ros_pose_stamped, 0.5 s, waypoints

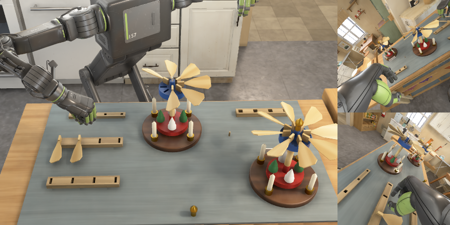R 392 -391 116, -6 6 -100, 54 84 2, 5, tips 15 32 124, 16 61 125, 6 43 74, -10 40 66, -22 39 59. L 359 267 310, 0 0 -100, -87 49 0, 32, tips 15 -23 124, 24 -71 125, 6 -70 126, -10 -40 66, -21 -39 60. Base. Camera 1348 -704 1008, -63 42 -66, 55 83 0
right_pose: {position: {x: 0.3918, y: -0.3910, z: 0.1158}, orientation: {x: -0.280, y: -0.959, z: -0.019, w: 0.035}}
right_gripper: {position: 0.0050}
right_thumb: {thumb_x: 0.0153, thumb_y: 0.0324, thumb_z: 0.1240}
right_index: {index_x: 0.0158, index_y: 0.0615, index_z: 0.1252}
right_middle: {middle_x: 0.0062, middle_y: 0.0432, middle_z: 0.0741}
right_ring: {ring_x: -0.0100, ring_y: 0.0400, ring_z: 0.0660}
right_little: {little_x: -0.0216, little_y: 0.0392, little_z: 0.0592}
left_pose: {position: {x: 0.3592, y: 0.2672, z: 0.3104}, orientation: {x: 0.503, y: -0.864, z: 0.002, w: 0.000}}
left_gripper: {position: 0.0325}
left_thumb: {thumb_x: 0.0151, thumb_y: -0.0229, thumb_z: 0.1243}
left_index: {index_x: 0.0236, index_y: -0.0705, index_z: 0.1252}
left_middle: {middle_x: 0.0062, middle_y: -0.0704, middle_z: 0.1258}
left_ring: {ring_x: -0.0099, ring_y: -0.0399, ring_z: 0.0661}
left_little: {little_x: -0.0211, little_y: -0.0393, little_z: 0.0597}
base: {forward: 0.0000, left: 0.0000, turn_left: 0.000}

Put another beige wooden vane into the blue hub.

right_pose: {position: {x: 0.3794, y: -0.4192, z: 0.0666}, orientation: {x: -0.274, y: -0.961, z: -0.013, w: 0.041}}
right_gripper: {position: 0.0052}
right_thumb: {thumb_x: 0.0152, thumb_y: 0.0329, thumb_z: 0.1240}
right_index: {index_x: 0.0157, index_y: 0.0614, index_z: 0.1251}
right_middle: {middle_x: 0.0066, middle_y: 0.0434, middle_z: 0.0736}
right_ring: {ring_x: -0.0101, ring_y: 0.0403, ring_z: 0.0657}
right_little: {little_x: -0.0212, little_y: 0.0391, little_z: 0.0588}
left_pose: {position: {x: 0.3591, y: 0.2669, z: 0.3104}, orientation: {x: 0.503, y: -0.864, z: 0.003, w: 0.000}}
left_gripper: {position: 0.0326}
left_thumb: {thumb_x: 0.0153, thumb_y: -0.0230, thumb_z: 0.1243}
left_index: {index_x: 0.0241, index_y: -0.0710, index_z: 0.1252}
left_middle: {middle_x: 0.0058, middle_y: -0.0712, middle_z: 0.1258}
left_ring: {ring_x: -0.0099, ring_y: -0.0398, ring_z: 0.0660}
left_little: {little_x: -0.0217, little_y: -0.0394, little_z: 0.0593}
base: {forward: 0.0001, left: 0.0001, turn_left: 0.000}
